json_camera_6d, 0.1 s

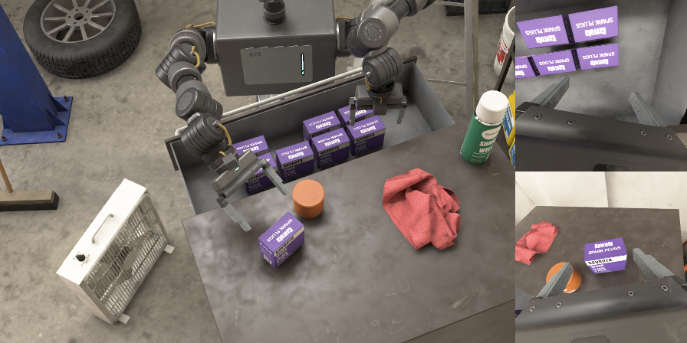R 15 79 1392, 64 76 12, -69 64 -34, 110. L 309 -136 1662, 8 52 85, 100 -4 -7, 110. Camera 2869, -8 -52 -85
{"right": {"position": [0.015, 0.079, 1.392], "rotation": [0.332, -0.134, -0.934, -0.694, 0.636, -0.338], "gripper": 0.110}, "left": {"position": [0.309, -0.136, 1.662], "rotation": [0.004, -0.852, 0.524, 0.997, -0.038, -0.069], "gripper": 0.110}}

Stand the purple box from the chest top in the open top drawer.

{"right": {"position": [0.014, 0.087, 1.393], "rotation": [0.306, -0.115, -0.945, -0.729, 0.610, -0.311], "gripper": 0.110}, "left": {"position": [0.309, -0.137, 1.662], "rotation": [0.004, -0.852, 0.524, 0.997, -0.038, -0.069], "gripper": 0.110}}
